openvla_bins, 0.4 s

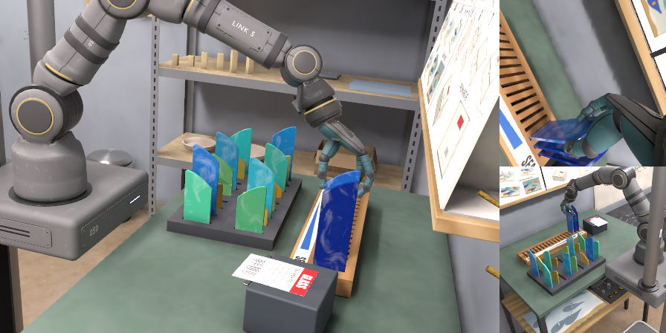R 156 34 919, -19 98 10, 98 19 -7, 41, tips 13 12 105, 17 57 104, 3 74 106. Base. Camera 498, 8 -94 -34

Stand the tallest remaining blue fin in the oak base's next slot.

127 134 130 128 128 128 85 128 128 128 128 128 128 128 128 128 128 128 128
